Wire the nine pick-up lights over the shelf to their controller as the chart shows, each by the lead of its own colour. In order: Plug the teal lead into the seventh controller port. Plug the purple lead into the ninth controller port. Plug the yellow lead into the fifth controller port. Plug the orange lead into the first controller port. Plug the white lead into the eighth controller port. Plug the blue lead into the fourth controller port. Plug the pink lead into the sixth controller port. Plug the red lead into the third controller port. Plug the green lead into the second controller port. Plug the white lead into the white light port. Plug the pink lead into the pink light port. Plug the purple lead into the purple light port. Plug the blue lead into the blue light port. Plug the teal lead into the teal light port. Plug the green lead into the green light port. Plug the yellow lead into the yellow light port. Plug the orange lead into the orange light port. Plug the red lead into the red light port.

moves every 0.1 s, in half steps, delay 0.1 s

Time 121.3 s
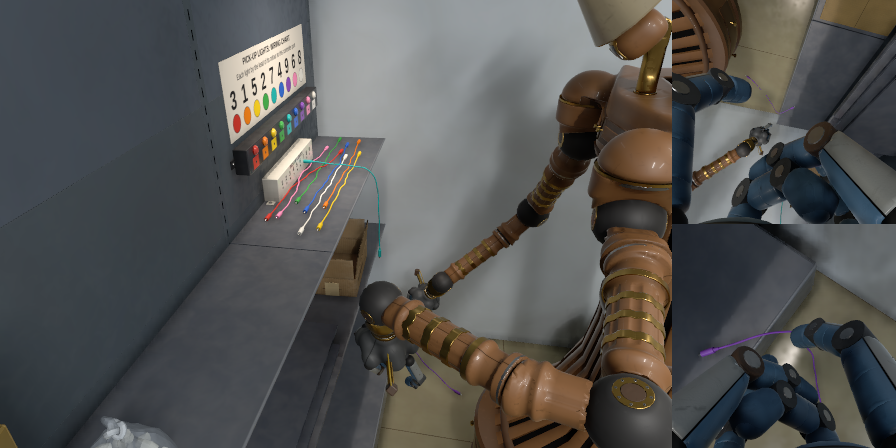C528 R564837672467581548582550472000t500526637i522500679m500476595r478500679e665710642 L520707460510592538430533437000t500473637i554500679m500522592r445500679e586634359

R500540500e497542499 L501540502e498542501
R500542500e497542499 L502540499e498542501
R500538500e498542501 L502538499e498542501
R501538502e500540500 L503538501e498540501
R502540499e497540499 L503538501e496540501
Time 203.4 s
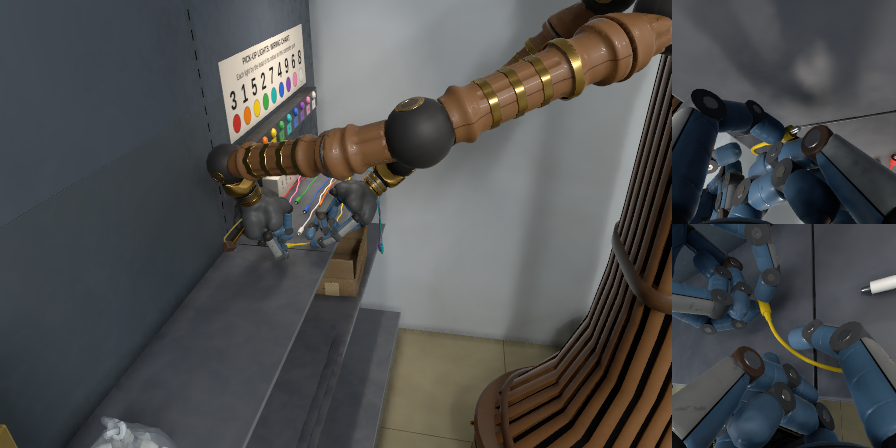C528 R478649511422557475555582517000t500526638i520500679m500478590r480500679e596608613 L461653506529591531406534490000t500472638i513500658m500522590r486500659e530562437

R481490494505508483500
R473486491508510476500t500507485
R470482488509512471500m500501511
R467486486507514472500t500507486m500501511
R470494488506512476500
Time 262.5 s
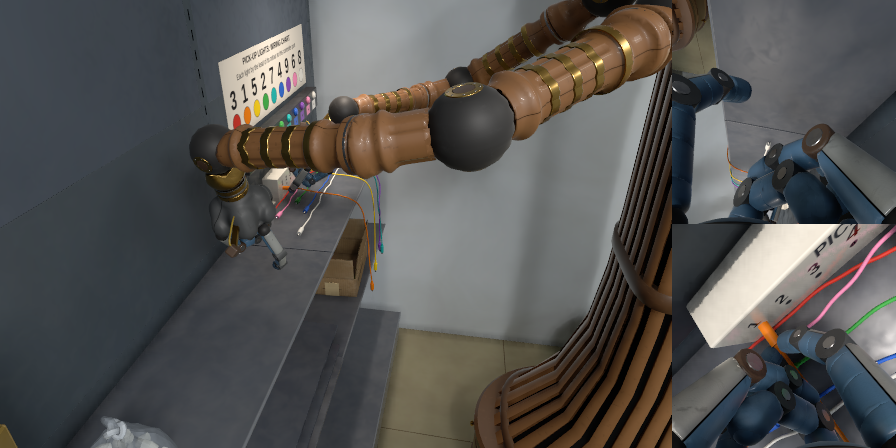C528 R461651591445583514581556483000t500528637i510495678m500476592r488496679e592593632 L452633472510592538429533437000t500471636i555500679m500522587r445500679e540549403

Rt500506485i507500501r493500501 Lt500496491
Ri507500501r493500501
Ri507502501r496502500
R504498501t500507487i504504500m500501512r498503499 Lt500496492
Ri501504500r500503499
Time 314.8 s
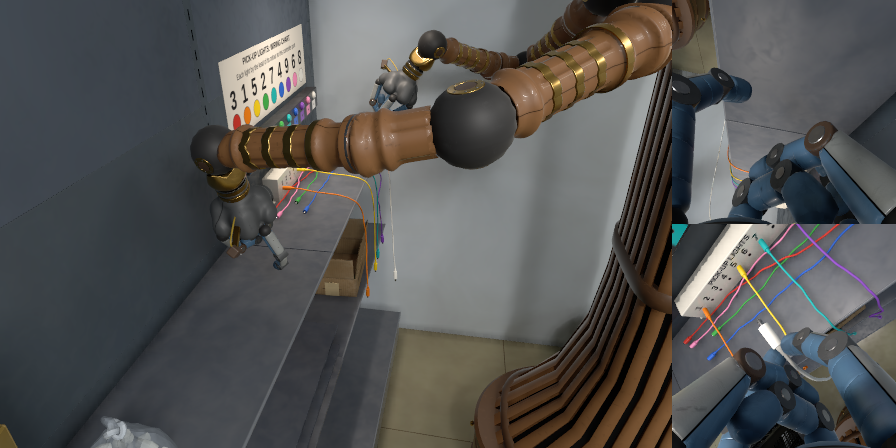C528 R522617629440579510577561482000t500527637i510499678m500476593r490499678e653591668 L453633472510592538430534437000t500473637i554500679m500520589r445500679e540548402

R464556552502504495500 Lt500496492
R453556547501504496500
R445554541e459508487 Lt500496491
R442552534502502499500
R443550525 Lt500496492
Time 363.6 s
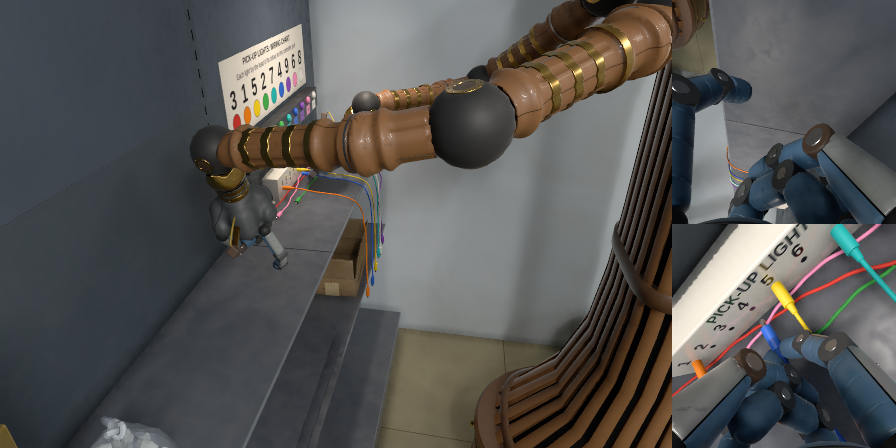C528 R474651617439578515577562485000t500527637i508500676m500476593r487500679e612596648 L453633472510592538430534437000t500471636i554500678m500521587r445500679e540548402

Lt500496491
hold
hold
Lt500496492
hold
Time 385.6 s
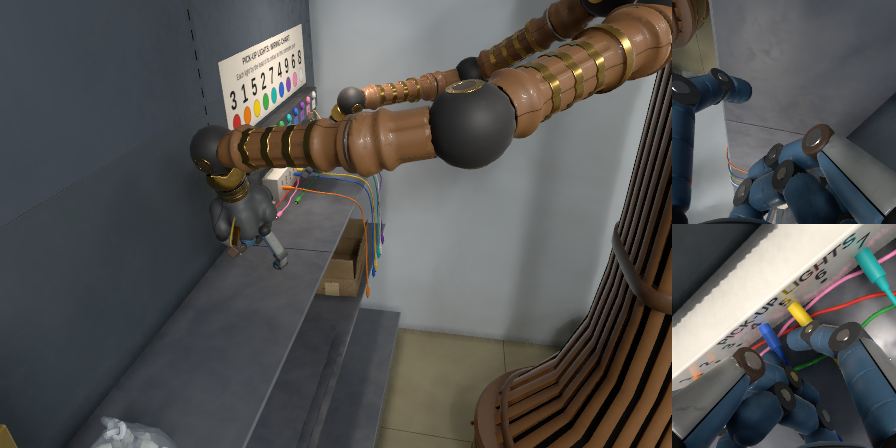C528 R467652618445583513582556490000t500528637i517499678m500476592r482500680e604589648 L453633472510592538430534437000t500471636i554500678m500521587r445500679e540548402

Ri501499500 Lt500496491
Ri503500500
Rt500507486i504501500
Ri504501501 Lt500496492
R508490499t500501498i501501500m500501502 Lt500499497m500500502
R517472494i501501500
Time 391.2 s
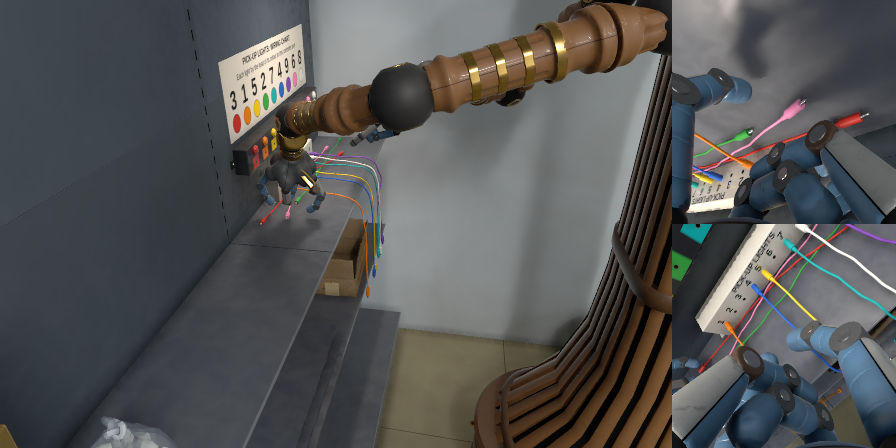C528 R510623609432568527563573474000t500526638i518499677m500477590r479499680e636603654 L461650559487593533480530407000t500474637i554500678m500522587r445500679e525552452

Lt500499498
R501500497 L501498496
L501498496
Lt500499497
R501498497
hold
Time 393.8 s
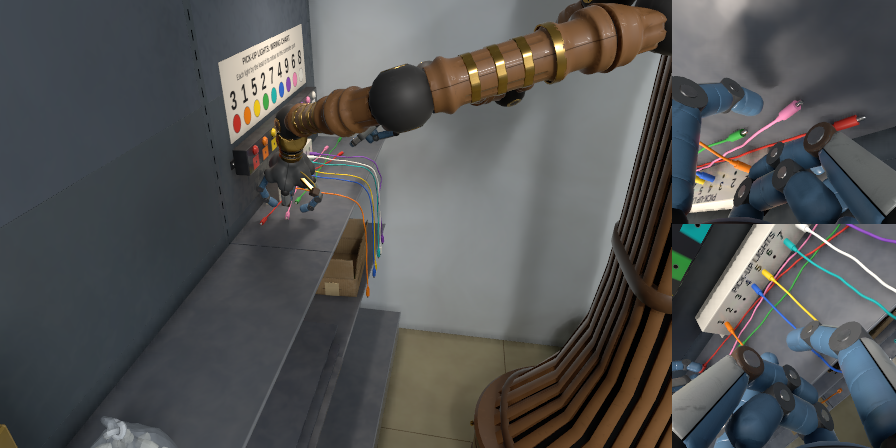C528 R510623609432568527563573474000t500526638i518499677m500477590r479499680e635603653 L459652559485593533483530406000t500473636i539500673m500522588r460500673e525552453

L499510498500494500500t500496491i495500498r505500498
L497510499500494500500i495500498r505500498
Rm500500502 L498512501500494500500t500496493i495500498r505500498
L498510501t500496492i495500498r505500498
L497510499501496502500i495500498r505500498e500504517
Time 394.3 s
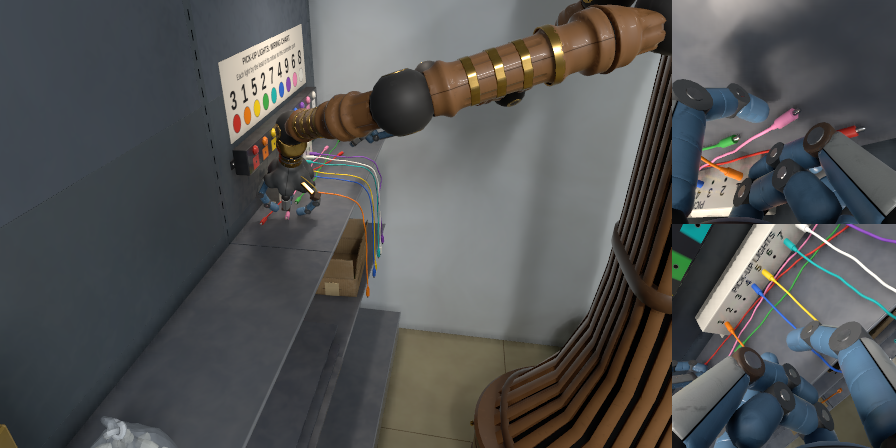C528 R510623609432568527563573474000t500527638i518499677m500477590r479499680e635603653 L458655559484594532488530405000t500472636i532500670m500522588r467500670e526555455

L497510499501494502500t500496492i495500497m500500504r505500497
L498510501500494500500t500496491i495500497r505500497
Rm500500502 L500510500500496500500i495500498r505500498
Rm500500502 L499506498t500496492i495500497r505500497
L501506497i496500497r505500497
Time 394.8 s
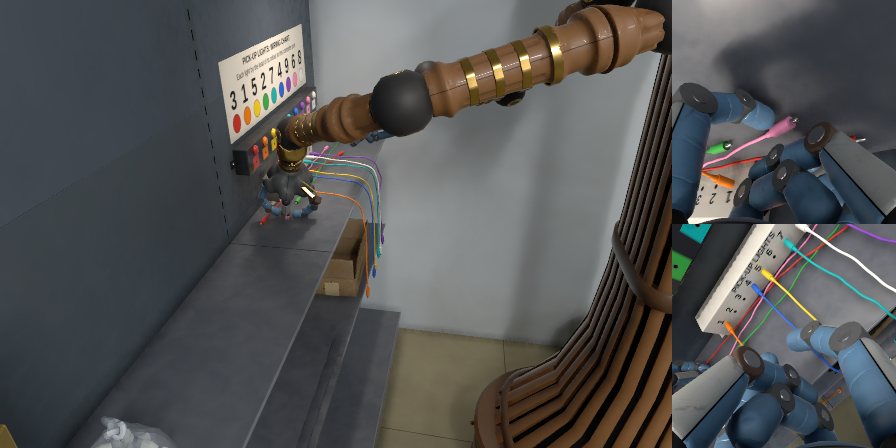C528 R510623609432568527563573474000t500526638i518499677m500477590r479499680e635603653 L457659559483593531492530405000t500472636i524500666m500522588r475500667e526556457

L504504499500498500500i496500497r504500497
L504504499i496500497r504500497
L501504497t500496491i496500497r504500497
L501504497i496500497r504500497
Lt500496492i496500497r504500497
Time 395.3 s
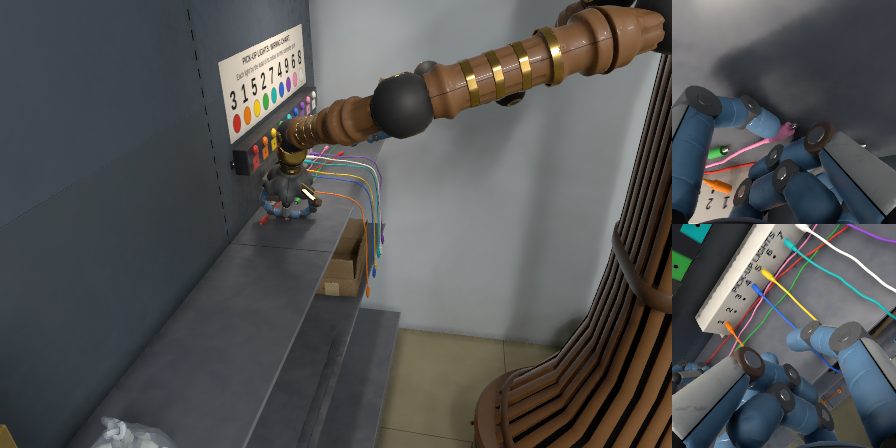C528 R510623609432568527563573474000t500527638i518499677m500477590r479499680e635603653 L457660559483593531493530405000t500472636i518500661m500522587r481500662e526557457

L502502499t500496491i496500497r504500497
Lt500496492i496500497r504500497
Rm500500502 L503498497i496500497r504500497
Lt500496491i496501497r504500497
Lt500496493r504500497
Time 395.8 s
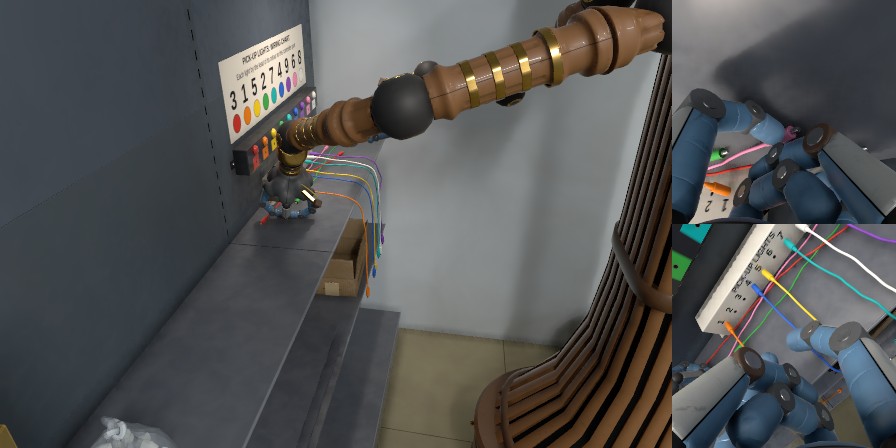C528 R510623609432568527563573474000t500526638i518499677m500477590r479499680e635603653 L457661559483593531493530405000t500472636i513500657m500522589r486500658e526557458

Rm500500502 Lm500500505
L502494499i496500497m500500504
L502492499t500496494
L504488499
L503486497
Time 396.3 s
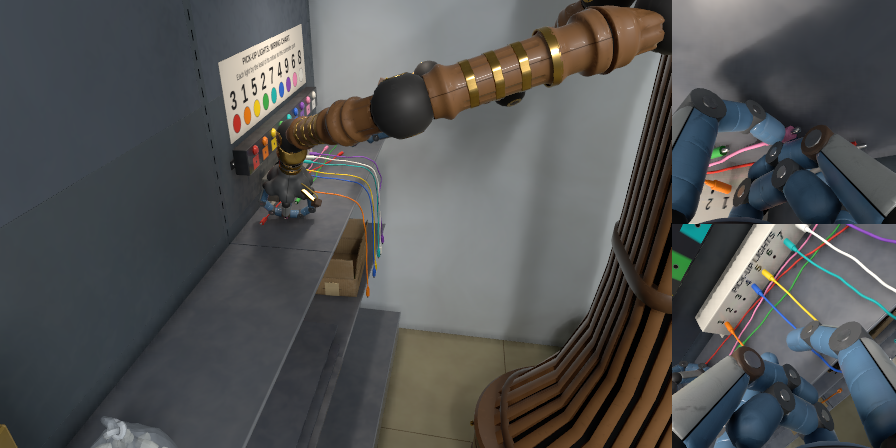C528 R510623609432568527563573474000t500527638i518499677m500477590r479499680e635603653 L457660559482593531493530405000t500472637i513500657m500522589r486500658e526557457

Rm500500502 L501484497
Rm500500502 L504482499
L504482499
L501484497
L501490497
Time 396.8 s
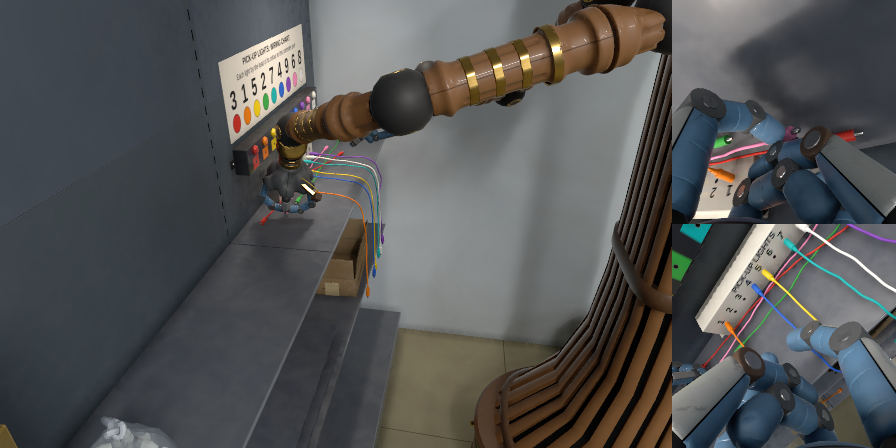C528 R510623609432568527563573474000t500526638i518499677m500477590r479499680e635603653 L457656559482593531493530405000t500472637i513500657m500522590r486500658e526555456

hold
hold
hold
hold
L514488486501502502500
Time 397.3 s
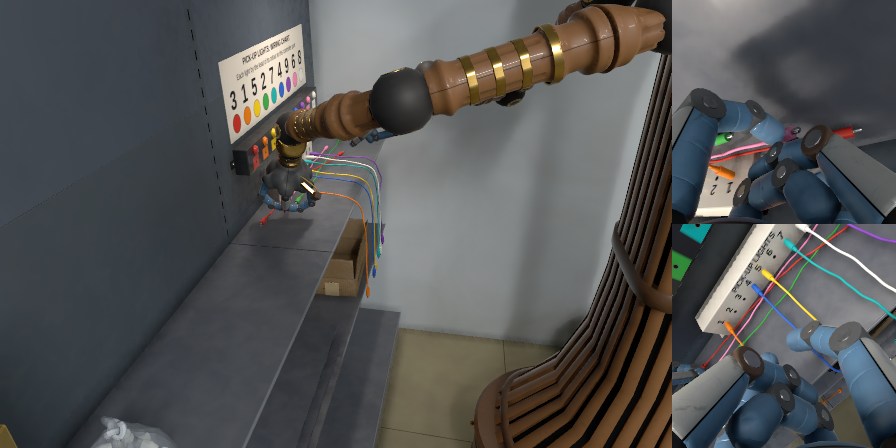C528 R510623609432568527563573474000t500527638i518499677m500477590r479499680e635603653 L457655559482593531493530405000t500472637i513500657m500522590r486500658e525554456

Rm500500502 L524482472501506502500e498486467
R503496497 L518484455500516500500e504494458
L510492445502524499500e506506457
Rm500500502 L504498441502528499500
L501500440502532499500
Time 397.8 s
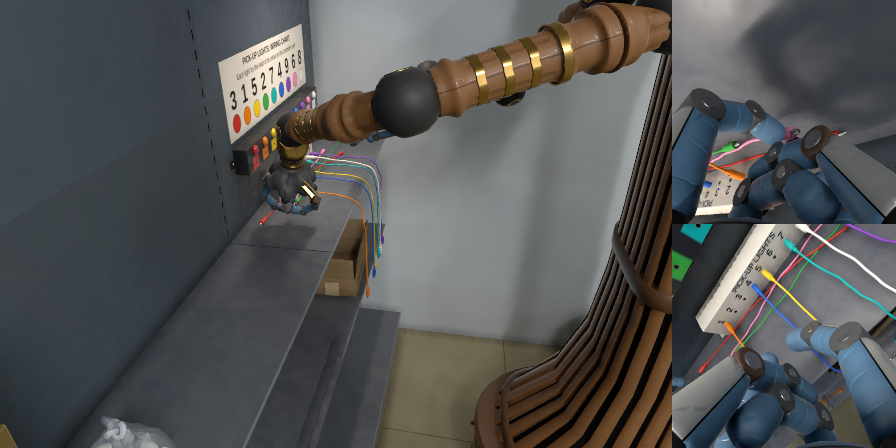C528 R510623609432568527563573474000t500527638i518499677m500477590r479499680e635603654 L460653549486593534479531407000t500471637i513500657m500522589r486500658e526552445

L502498442502532499500
R502500495 L503498445503530501500
R497500475500496500500 L503498450503530501500e508514480
R491500452500492500500m500500502 L502498454502532499500e507510489
R485502431501488502500m500500502 L501500457502532499500
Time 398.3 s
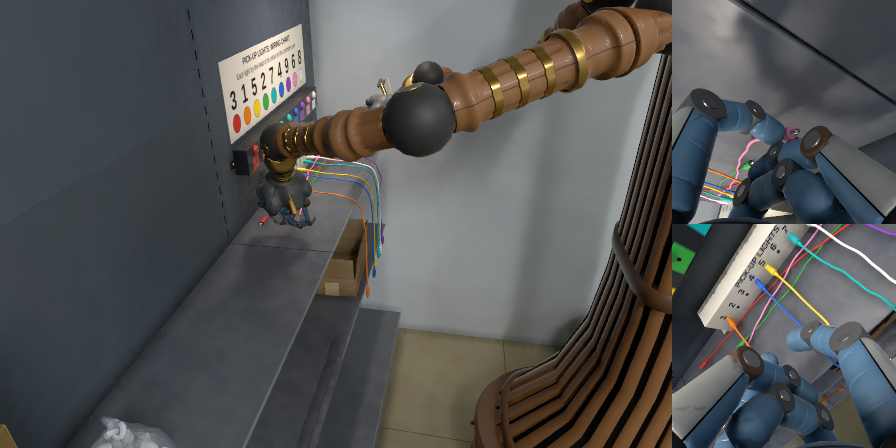C528 R509623604431568525564573476000t500526638i518499677m500477590r479499680e632603652 L460653533498592539450532420000t500471637i513500657m500522589r486500658e529556432

R482504417501486502500 L501500461502530499500
R479504408501484502500 L502498465501530502500
R479504403499484504500 L502498465501530502500
R481504401499484504500e450506461 L503498467500532500500
R479504403501482502500e449504459 L504498469502532499500
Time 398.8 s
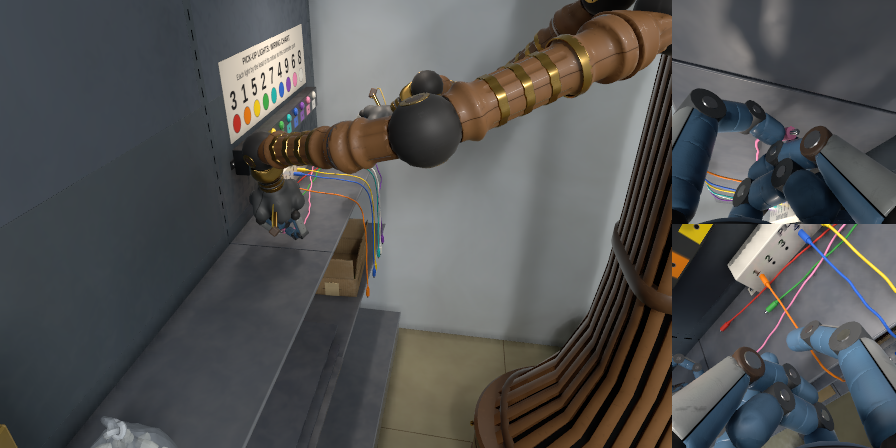C528 R502624581427567517565575485000t500527638i518499677m500477590r479499680e621603646 L460653524507592539430533436000t500472637i513500657m500522590r486500658e531559430

R479504403501482502500 L504498469503530501500
R479504403499482504500 L503498467501530502500
R478506406499482504500 L501498468500530500500e493498526
R478510406499482504500 L502498470500530500500e491496529
R477520408498482505500 L502498470501532502500e493500528
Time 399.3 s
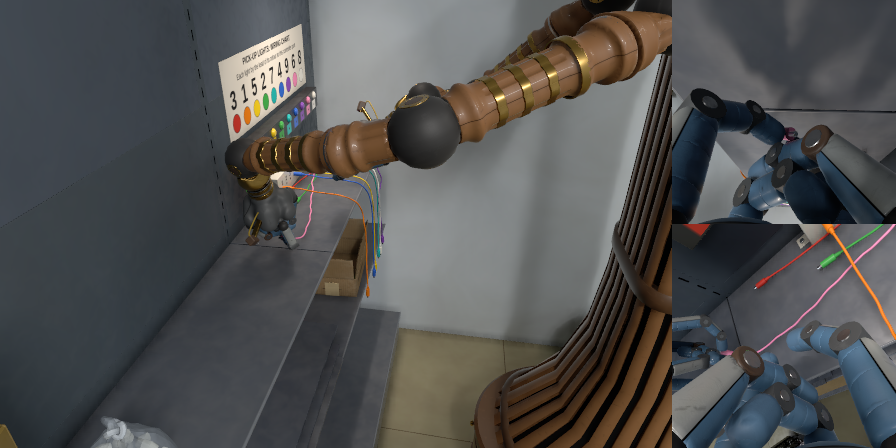C528 R495626553424565505565576496000t500526638i518499677m500477590r479499680e607603635 L460653515519591537414533461000t500471637i513500657m500522589r486500658e531560431

R475528413498480505500 L504498469501532502500e493502528
R474538418498478505500 L504498471500528500500e492502531
R473546420498476507500 L504496475500524500500e492500531
R472552425498476507500 L504496482500520500500e492500531
R472554429496478508500 L503498486500516500500
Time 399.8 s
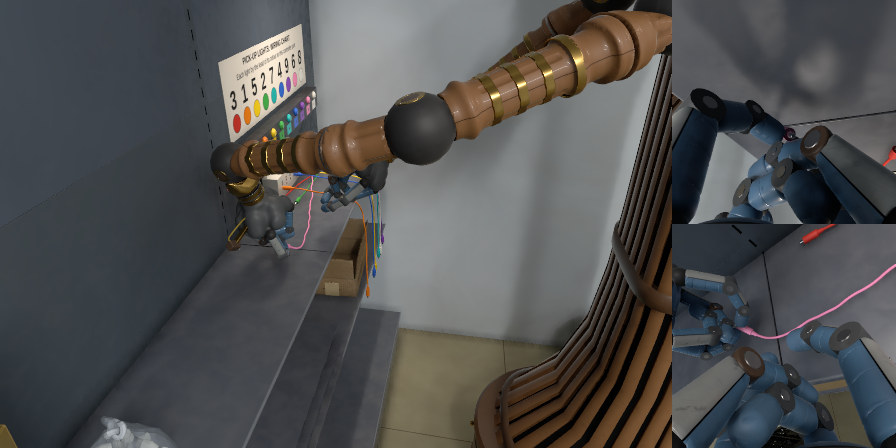C528 R485638526422561488561579510000t500527638i518499677m500477590r479499680e596603622 L461653506528591532406533487000t500471637i513500657m500522589r486500658e530559435

R474550435496478508500
R477544444498480507500
R485534459498486505500m500500502
R490522472497490503500
R495510487 L504496501
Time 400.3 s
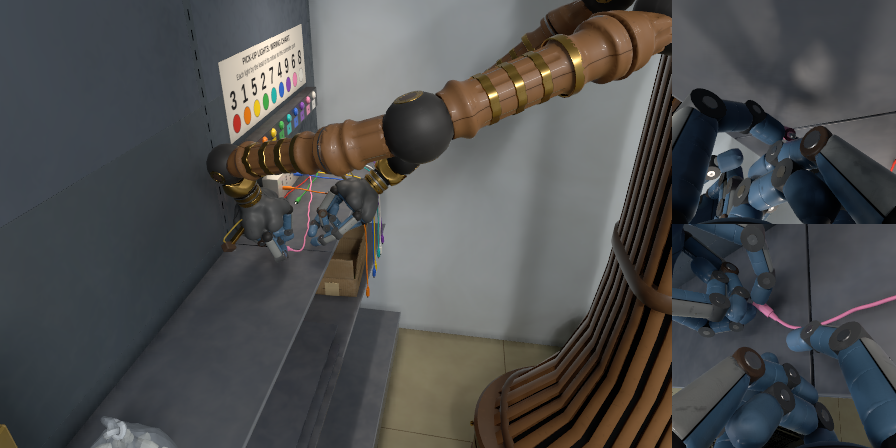C528 R479649512422558477555582517000t500526638i518499677m500477590r479499680e592603615 L461653505529591531406533490000t500472637i513500657m500522590r486500658e529559436

hold
Rm500500502
hold
hold
hold
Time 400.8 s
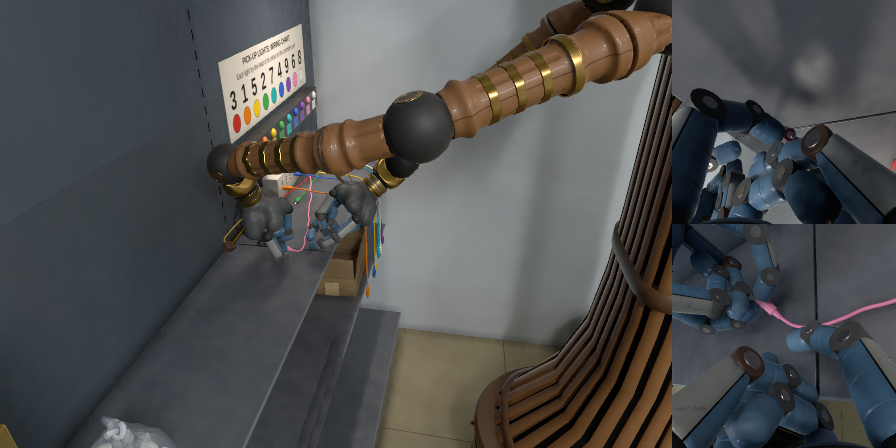C528 R478650511422557475555582517000t500527638i518499677m500477590r479499680e591603615 L461653505529591531406533490000t500472637i513500657m500522589r486500658e529559436

R503498503m500500502 L505498502
Rm500500502 L506498504
hold
R503498503
hold
hold
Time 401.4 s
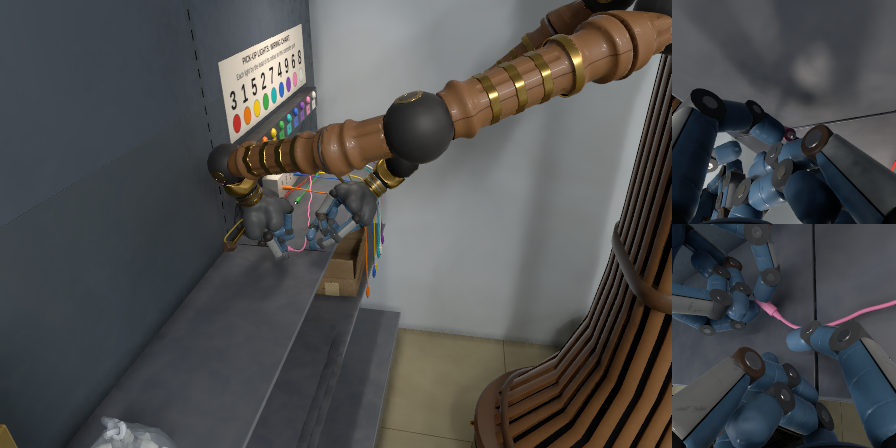C528 R478650511422557475555582517000t500527638i518499677m500477590r479499680e592603615 L461653506529591531406533490000t500471637i513500657m500522589r486500658e529559436

hold
hold
hold
hold
hold
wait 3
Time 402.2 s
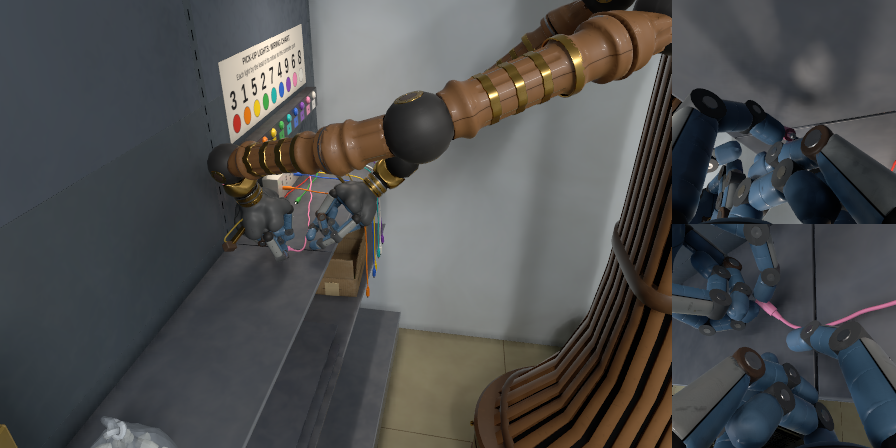C528 R478650511422557475555582517000t500526638i518499677m500477590r479499680e592603615 L461653505529591531406533490000t500472637i513500657m500522589r486500658e529559436

hold
hold
hold
hold
hold
Rm500500502
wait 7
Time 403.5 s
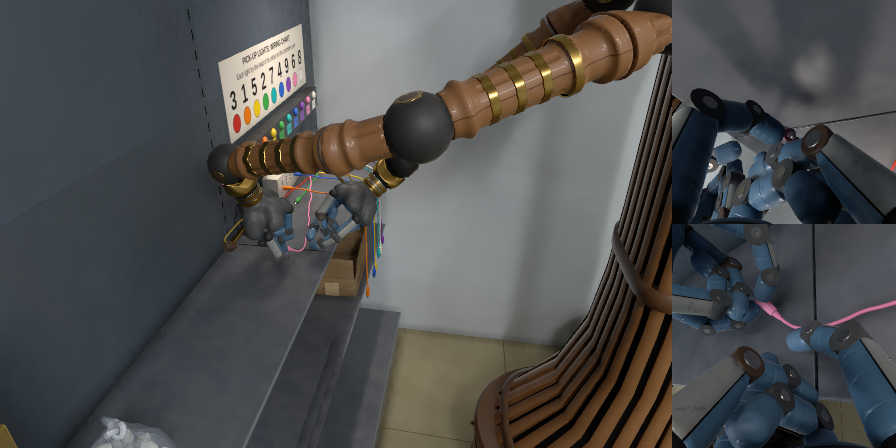C528 R478650511422557475555582517000t500527638i518499677m500477590r479499680e592603615 L461653505529591531406533490000t500471637i513500657m500522589r486500658e529559436

hold
hold
hold
hold
hold
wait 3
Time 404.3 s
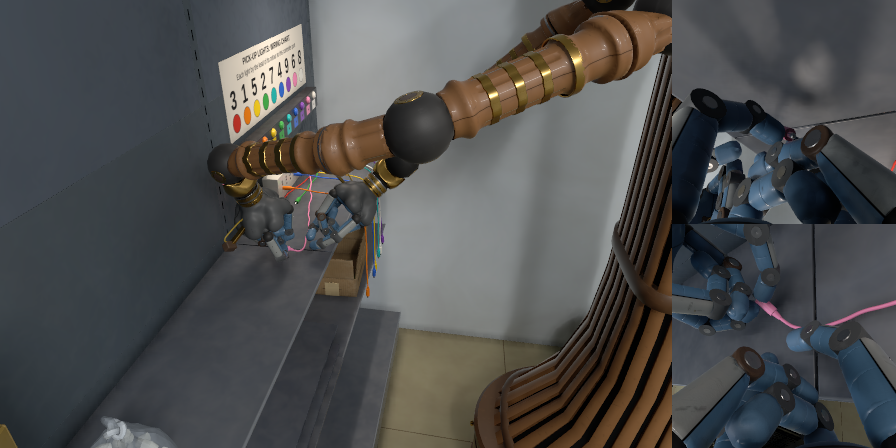C528 R478650511422557475555582517000t500527638i518499677m500477589r479499680e592603615 L461653505529591531406533490000t500472637i513500657m500522589r486500658e529559436

hold
hold
hold
hold
hold
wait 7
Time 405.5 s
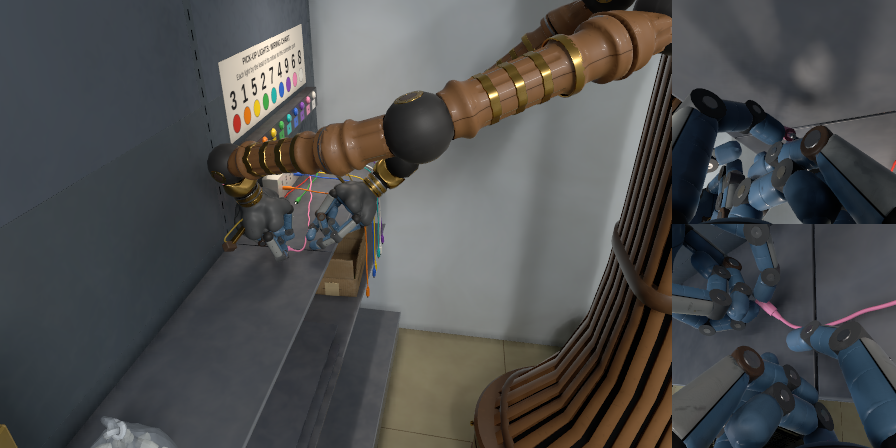C528 R478650511422557475555582517000t500527638i518499677m500477589r479499680e592603615 L461653505529591531406533490000t500471637i513500657m500522589r486500658e529559436

hold
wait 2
R501498502500498500500t500503495i502501502m500500507
R485500501501490502500t500508485m500501513
R468504501499484503500t500507484
R457508499499480503500t500507485m500501512
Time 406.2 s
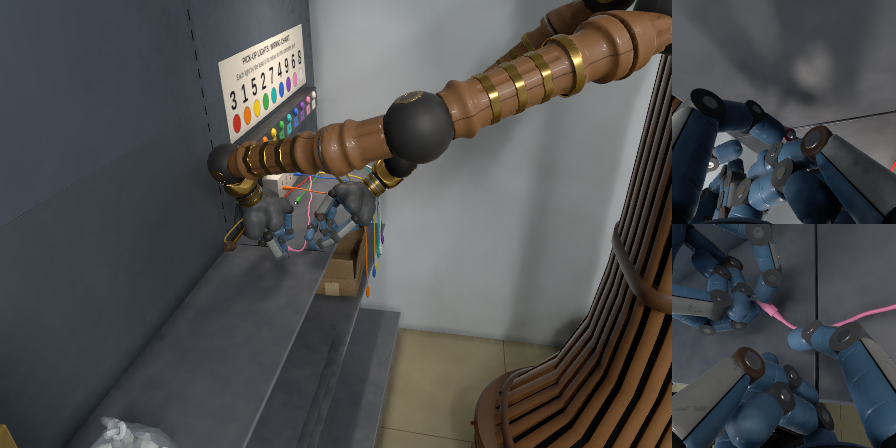C528 R476650511422557473554582519000t500528637i520500679m500477591r479499680e591602616 L461653505529591531406533490000t500471637i513500657m500522589r486500658e529559436

R452510496499478503500
R459510494498486501500
R474510493 L504496501
R491506493t500506486m500501512
Rt500506487
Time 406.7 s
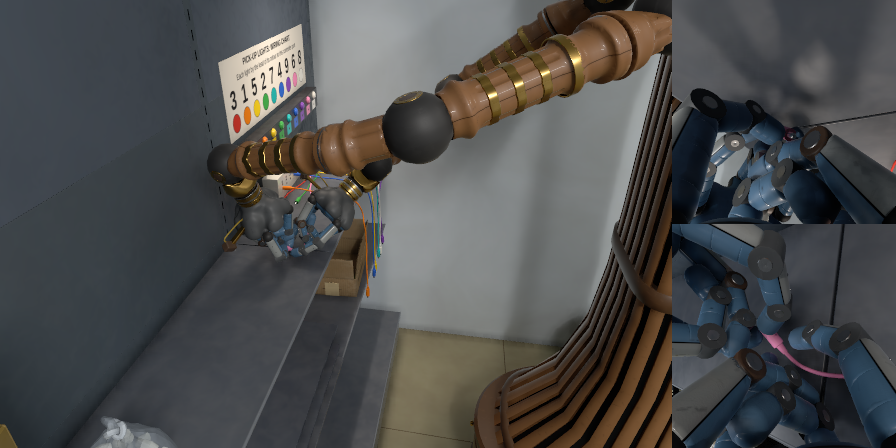C528 R465654509426556462550583525000t500528636i520500679m500476592r479499680e583594614 L461653506529591531406533490000t500471637i513500657m500522589r486500658e530559436

hold
Rt500506486
Rt500506485
hold
Ri492500499r509501498
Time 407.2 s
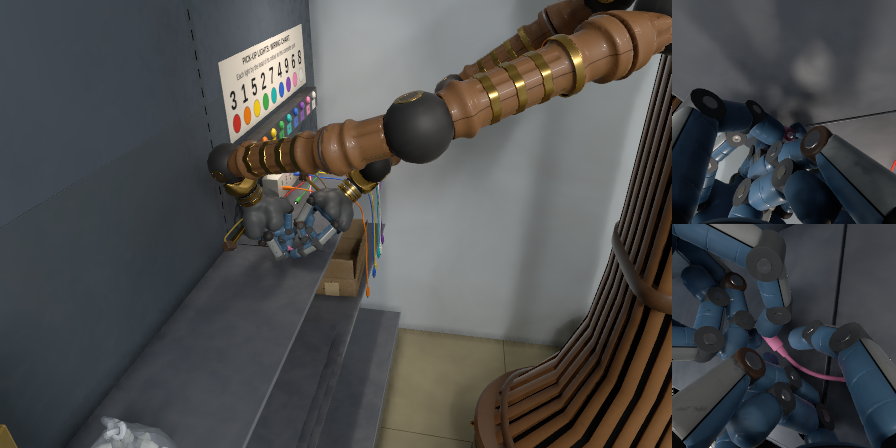C528 R465654509426556462550583525000t500528636i520500679m500476591r479499680e583594614 L461653506529591531406533490000t500472637i513500657m500522589r486500658e530559436

hold
Ri491500498r510501497
Ri489500495r511500495
R503498501t500507486i489500495m500501512r511500495
Ri488499494r512500494
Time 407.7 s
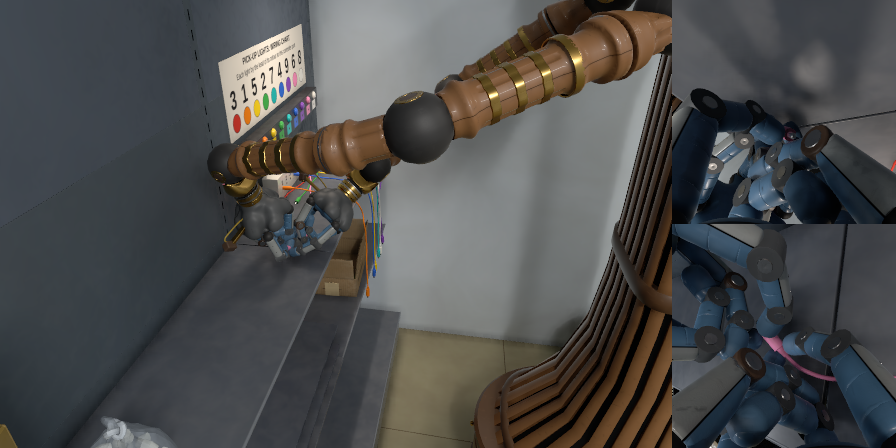C528 R465654508426556462550583525000t500527636i511500678m500476592r489500678e583594614 L461653505529591531406533490000t500471637i513500657m500522589r486500658e530559436

Ri487499493r513500494
Ri485499491r514500492
Rr515500490
Rt500506488m500501512r515500491
hold
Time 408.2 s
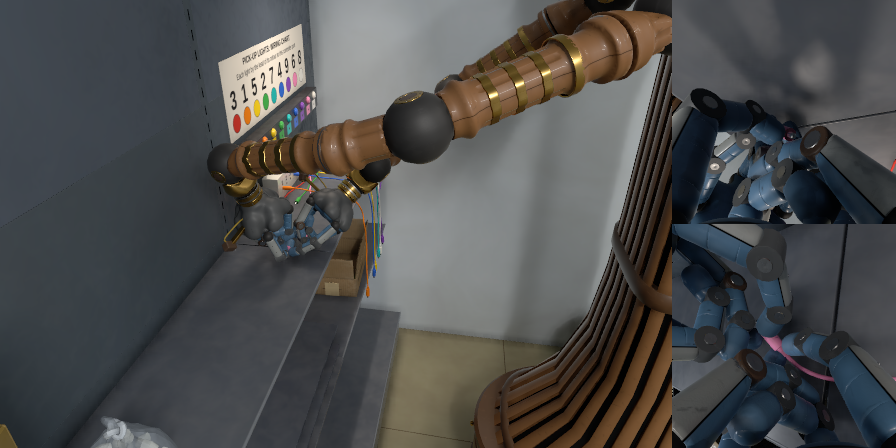C528 R465654508426556462550583525000t500528636i511500678m500476592r490500678e582594614 L461653505529591531406533490000t500471637i513500657m500522589r486500658e530559436

hold
Lt500496494i502500500r498500500
hold
Lt500496495i503500501
Lt500497495i504500503m500500504r496500503
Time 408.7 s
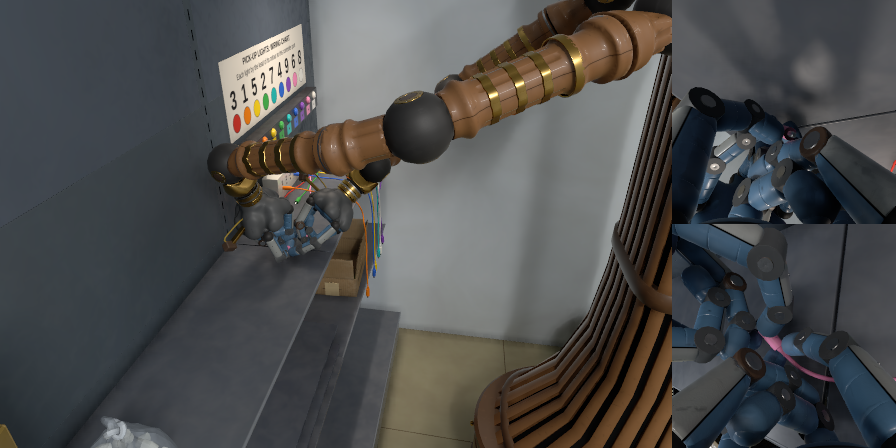C528 R465654508426556462550583525000t500527637i511500678m500476592r490500678e582594614 L461653505529591531406533490000t500471638i514500657m500522589r485500658e530559436

Li504500503r496500503
Lt500496495i504500503r496500503
Lt500496494i504500503r496500503
Li504500503r496500503
Lt500496493i504500503r496500503
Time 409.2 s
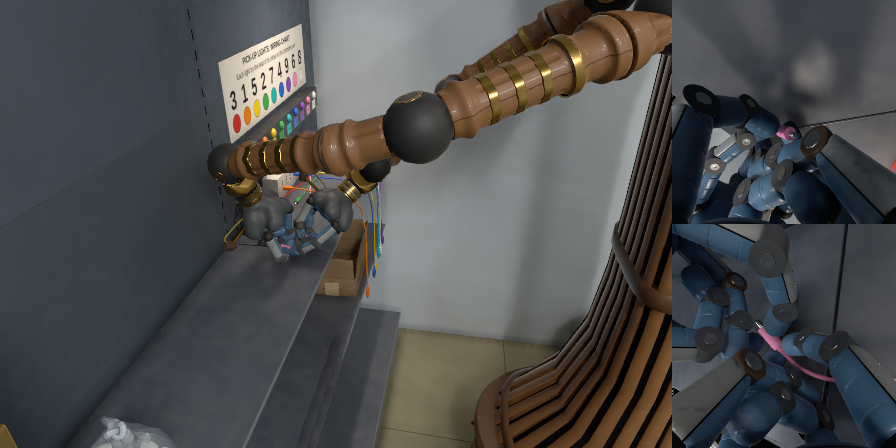C528 R465654508426556462550583525000t500528637i511500678m500476592r490500678e582594614 L461653505529591531406533490000t500471638i520500661m500522588r479500662e530559436

Lt500496491i504500503m500500505r496500503
Li504500503m500500505r496500503
Lt500496491i505500503m500500505r495500503
R505494502 L503494501t500496491i505500503m500500505r495500503
R515478507e504500511 L498478494i505500502r495500502
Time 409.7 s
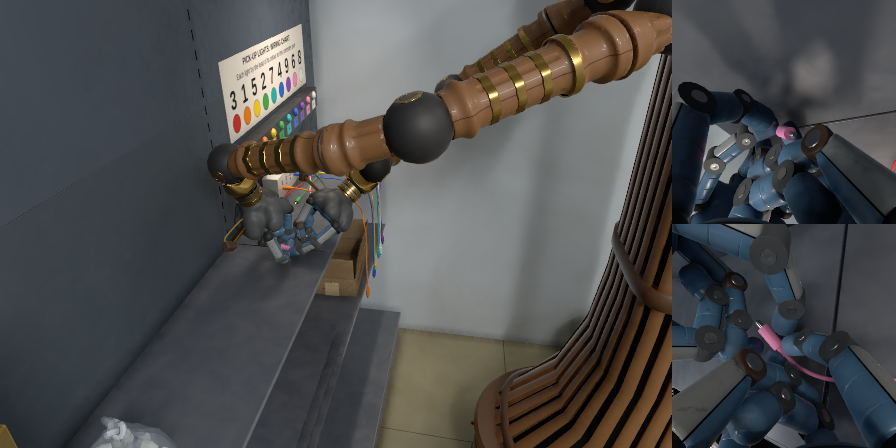C528 R465654508426556462550583525000t500528637i511500678m500476592r490500678e583594614 L461653505529591531406533490000t500471637i527500667m500522587r472500667e529559436

R528456513 L492460484500498500500i505500502r495500502
R534432511497502503500 L488446468498490501500i505500502r495500502
R536414504496506506500 L488444455498482501500t500496491i505500502m500500504r495500502e500472470
R535404496496508506500 L491456446499474498500i505500502r495500502e505476462
R531400491494508507500 L494470443499470498500t500496492i505500502m500500504r495500502
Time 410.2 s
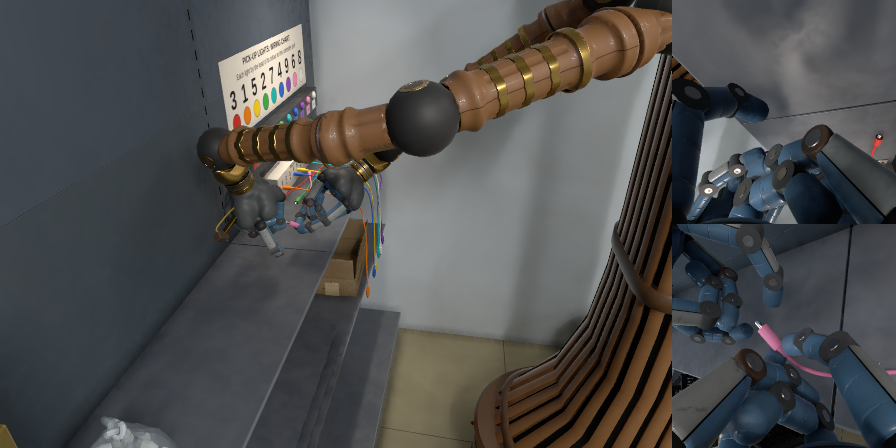C528 R473634510423552464548585522000t500527637i511500678m500476593r490500678e586593622 L457641496525591533408533478000t500471636i534500669m500522587r465500670e531552425

R528398490494508507500 L494476443497468499500i505500502r495500502
R527398492495508508500e496496499 L495478444497468499500t500496491i505500502r495500502
R528398494495508508500 L495480446497468499500i505500502r495500502
R530396493493508509500 L497480446497468499500i505500502r495500502
R531396493493510509500 L497480452499472498500t500496492i505500502r495500502e512488470
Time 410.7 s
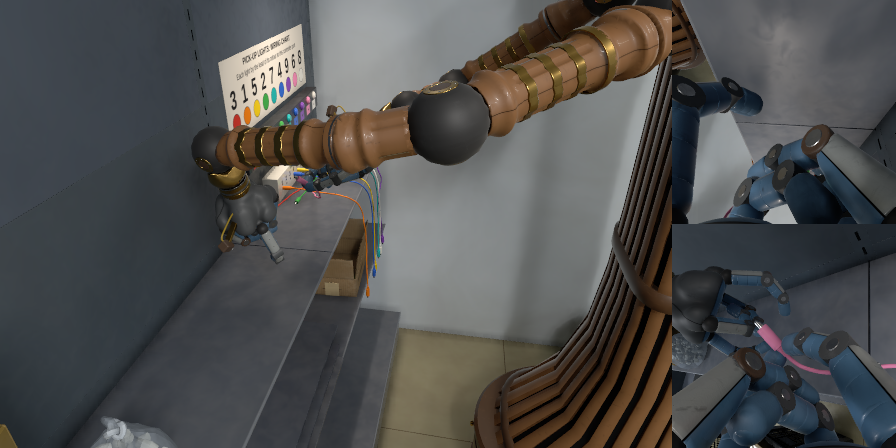C528 R480606507417545467543589513000t500528637i511500678m500476592r490500678e585592623 L454636480515592537420533450000t500471636i542500673m500522587r457500673e537550409

R531398491495510508500 L498482458499476498500i505500502r495500502
R529398492495508508500 L499486468497480499500t500496491i505500502r495500502
R529398492494508507500 L501492478497486499500r496500501
R530396493494510507500 L500494489500494500500i503500501r496500501
R531396491495508508500e471476472 Lt500496492i503500501r497500501
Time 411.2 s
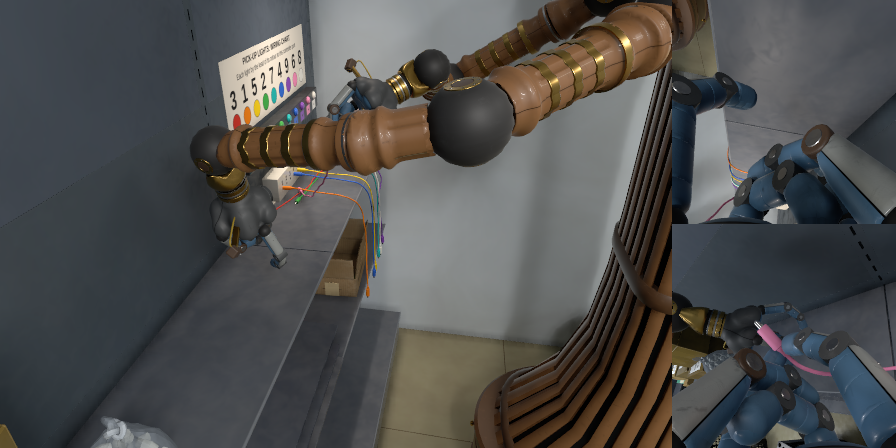C528 R487581505412538471538592506000t500528637i511500678m500476592r490500678e581587621 L453633472510592538430533437000t500471636i548500675m500522587r451500676e540547403

R529398492495508508500
R531398491493510509500 Lt500496491i502500501r499500501
R531396491493510509500 Lr499500501
R531398491495508508500 Li501500501r499500501
R529398492495508508500 Lt500496492i501500501r498500501
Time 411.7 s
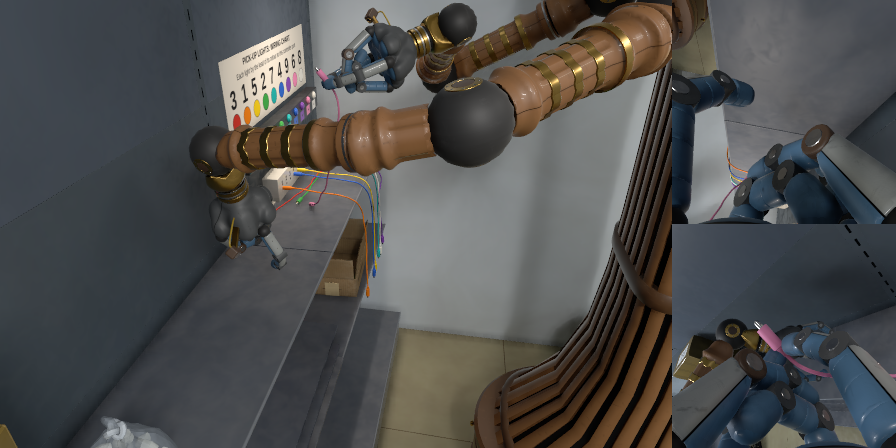C528 R495553503408529476531595498000t500527637i511500678m500476593r490500678e572579613 L452633472510592538430534437000t500471636i551500676m500522587r448500677e540547402

R529398492495510508500 Li501500501
R530402493495510508500 Lt500496491i502500501r498500501
R528410494494508507500
R524426496496506506500 Li502500501
R518444498498504505500 Lt500496492
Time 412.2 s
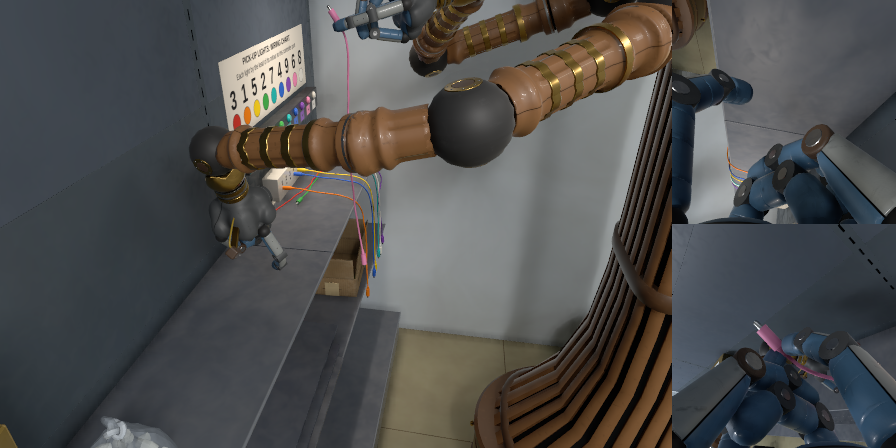C528 R502525500404522482524597490000t500527637i511500678m500476593r490500678e561562602 L452633471510592538430534437000t500471636i553500678m500522587r446500678e540547402

R511474502499504503500
R505500509500502500500 Lt500496491
R503516514501500497500
R504522518501500496500
R506528521501500496500 Lt500496492
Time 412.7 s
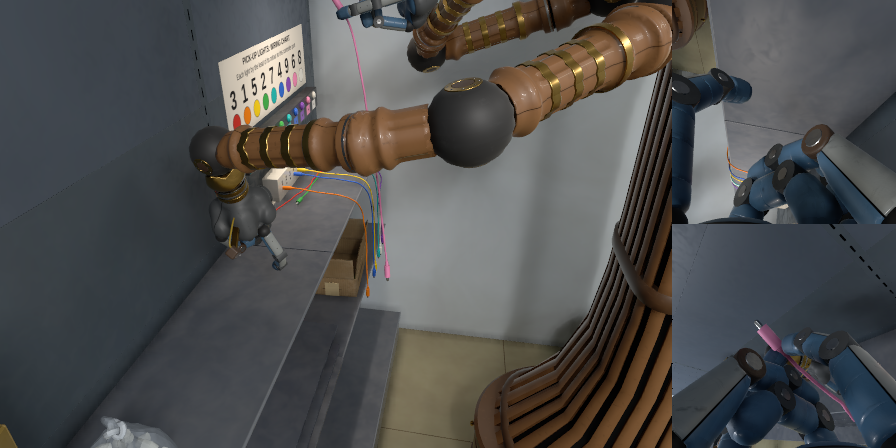C528 R503524502404522483524596490000t500528637i511500678m500476592r490500678e560561602 L452633472510592538430533437000t500471636i554500678m500522587r446500678e540547402

R505532526502500495500
R507540530502500493500 Lt500496491
R506546534501500491500
R506550538502500489500e526540531
R507554542504500488500 Lt500496492
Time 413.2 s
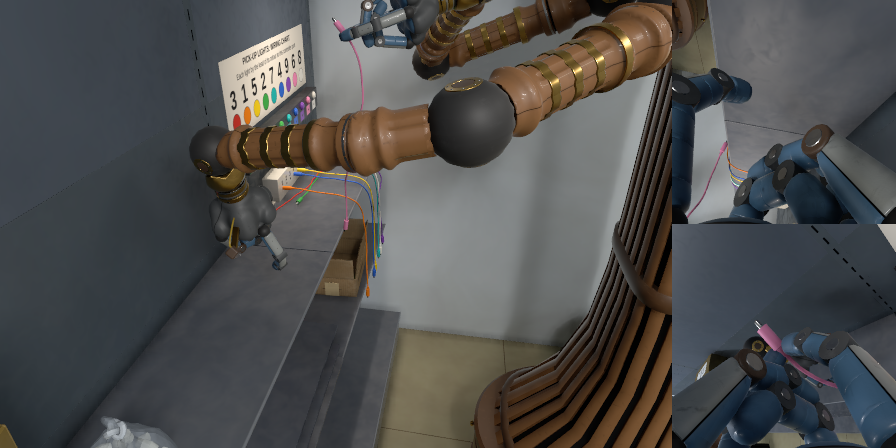C528 R504536509406529483531595491000t500528637i511500678m500476592r490500678e565568609 L452633472510592538430533437000t500471636i554500678m500522587r446500678e540547402

R509560548503500486500
R509566554502502487500 Lt500496491
R509570560503502484500
R511570564504502482500
R512570568504502482500 Lt500496492
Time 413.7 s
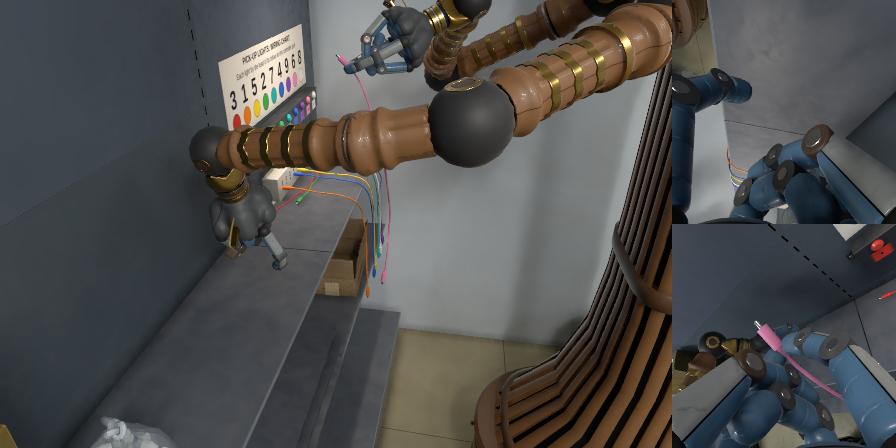C528 R506555524410542485543590494000t500527637i511500678m500476593r490500678e576580620 L452633472510592538430533437000t500471636i554500678m500522587r446500678e540547402

R513568570503504484500
R516566573502504482500 Lt500496491
R517562575502504482500
R518558579504506482500e557532539
R519554580503508480500 Lt500496492
